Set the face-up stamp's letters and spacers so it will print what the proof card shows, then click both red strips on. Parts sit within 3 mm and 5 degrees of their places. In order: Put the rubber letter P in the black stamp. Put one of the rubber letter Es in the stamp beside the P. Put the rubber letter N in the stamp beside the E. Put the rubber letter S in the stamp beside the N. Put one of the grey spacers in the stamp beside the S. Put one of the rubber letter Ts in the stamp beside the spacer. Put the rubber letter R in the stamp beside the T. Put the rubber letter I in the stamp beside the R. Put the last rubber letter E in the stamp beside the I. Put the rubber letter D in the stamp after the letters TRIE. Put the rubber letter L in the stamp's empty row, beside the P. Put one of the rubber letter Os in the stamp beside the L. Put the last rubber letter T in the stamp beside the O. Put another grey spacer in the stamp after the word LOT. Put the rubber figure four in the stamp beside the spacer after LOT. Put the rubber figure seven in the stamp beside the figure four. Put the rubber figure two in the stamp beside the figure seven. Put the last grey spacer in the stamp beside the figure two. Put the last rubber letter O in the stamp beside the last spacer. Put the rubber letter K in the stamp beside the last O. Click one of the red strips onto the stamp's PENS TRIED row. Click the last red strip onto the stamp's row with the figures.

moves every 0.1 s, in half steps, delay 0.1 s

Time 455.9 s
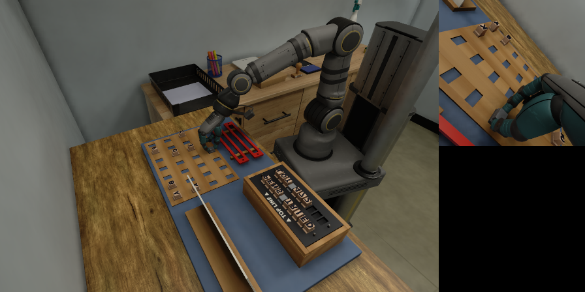C541 R491628398500600500412500452001t519526605i517552605m505528569e584557433

Ri501496499
hold
hold
hold
hold
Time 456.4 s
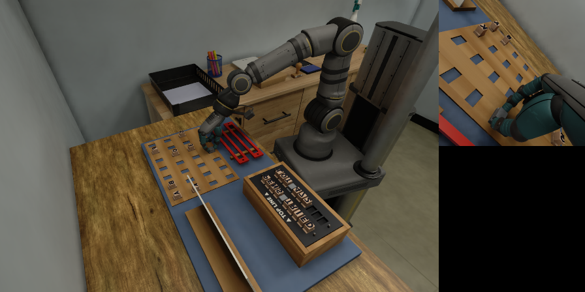C541 R491628398500600500412500452000t519527605i518552605m505528569e584557433

R500500500
hold
hold
R500484500
R502464498
R514440484502500502500
